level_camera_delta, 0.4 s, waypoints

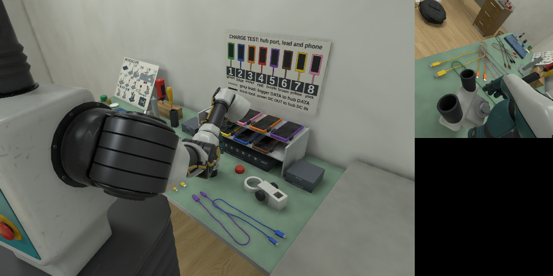R -4 571 843, 0 100 -1, -90 0 43, 79, tips 15 2 125, 21 97 127, 4 95 125, -12 96 122, -28 96 106. Base. Camera 1442, -2 52 85, 100 4 0

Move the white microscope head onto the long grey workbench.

R500531500500500500504t500497499i500503498r500500500l500500500 B500500500
